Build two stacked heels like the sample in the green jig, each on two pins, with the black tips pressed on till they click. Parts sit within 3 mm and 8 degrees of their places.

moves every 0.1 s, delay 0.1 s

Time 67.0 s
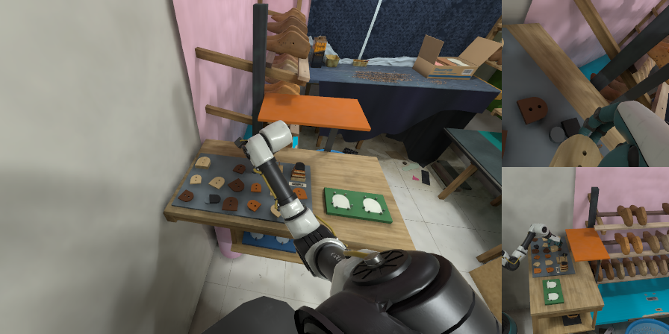C544 R517627388500600501485499599056t515511624i524582626m506583625r490543556l478542551e550620302 E469544

R533497486500493500500
R519498491499496501500
hold
hold
hold
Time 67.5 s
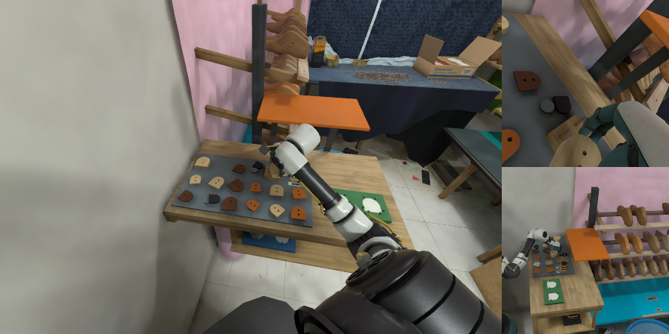C544 R526627384500600500478500598056t515511624i524582626m506583625r490543556l478542551e571613300 E469544

hold
R500498500
hold
B500500496
B500500485
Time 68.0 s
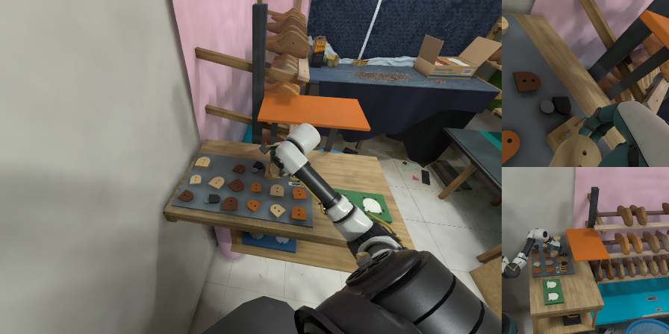C544 R526627384500600500478500598056t515511624i524582626m506583625r490543556l478542551e572613300 E469544

B500500468
B500500452
B500500440
B500500432
B500500428
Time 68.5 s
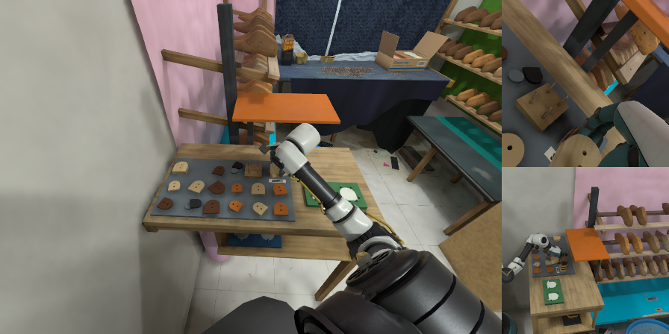C544 R526627384500600500478500598056t515511624i524582626m506583625r490543556l478542551e572613300 E469544

B500500431
B500500436
B500500448
B500500461
B500500478
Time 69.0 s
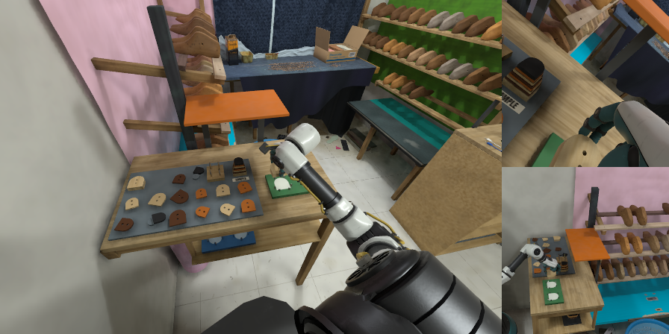C544 R526627384499600500478500598056t515511624i524582626m506583625r490543556l478542551e571613300 E469544

hold
R499499500500500499500
hold
hold
hold
